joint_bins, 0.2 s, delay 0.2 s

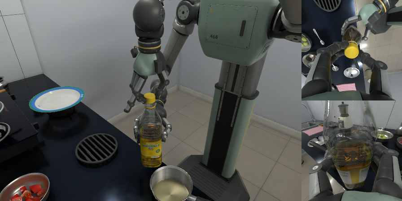R joints 4 24 -34 112 -6 -22 113, 585 -1 164, 79 58 -20, 59 -80 0, 68, tips 0 -44 144, 23 41 146, 0 42 146, -23 42 147. L joints 122 1 -120 72 -72 41 143, 589 3 326, -3 -2 -100, -96 27 3, 27, tips 0 22 144, 23 -16 146, 0 -23 145, -23 -87 141. Torso joints 824. Camera 954 376 625, -60 -61 -51, -71 70 -1

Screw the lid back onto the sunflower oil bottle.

128 128 128 128 128 128 128 108 128 128 128 128 128 128 128 128 128 128 128 128 126 129 128 129 129 126 129 25 128 128 128 128 128 128 128 128 128 128 128 128 128
